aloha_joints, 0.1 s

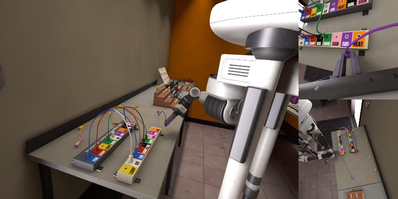R joints 109 73 -89 136 106 -71 -19, 550 -74 93, 25 62 -74, 73 -62 -28, 13. Torso joints 662. Base. Camera 21 561 449, 71 -65 -27, -66 -75 8
[1.899, 1.266, -1.560, 2.379, 1.856, -1.247, -0.335, 0.11, 0.662, 0.000, 0.000, 0.000]

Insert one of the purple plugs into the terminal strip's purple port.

[1.900, 1.231, -1.590, 2.419, 1.764, -1.197, -0.449, 0.09, 0.662, 0.000, 0.000, 0.000]
